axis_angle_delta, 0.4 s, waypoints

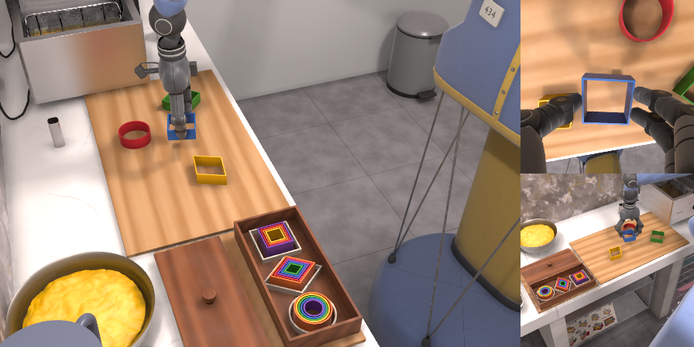R 762 -346 104, -3 -1 -100, -39 -92 2, 63, tips 0 -43 176, 15 42 178, -15 42 178. Base. Camera 1139 752 958, -35 -66 -67, -88 47 0

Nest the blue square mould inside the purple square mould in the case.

position: -1.4 12.6 0.1; rotation: 0.03 0.08 -1.00 25.5; gripper: 4.8; thumb: 0.0 0.4 -0.1; index: 0.0 -0.3 -0.1; middle: 0.0 -0.3 0.0
base: 0.0 0.0 0.0
